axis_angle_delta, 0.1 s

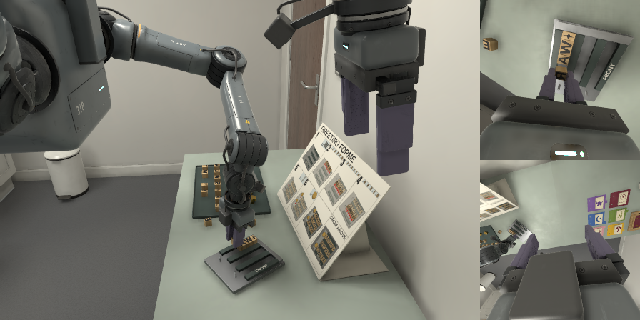R 512 -358 532, 15 -1 -99, -1 -100 1, 94. L 364 63 64, -7 12 -99, 53 -83 -14, 21. Base. Camera 348 -714 697, 4 89 -45, 100 -6 -2

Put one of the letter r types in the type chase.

right position: 0.0 0.0 0.0
left position: 0.0 0.1 -0.5; gripper: 1.2
base: 0.0 0.0 0.0
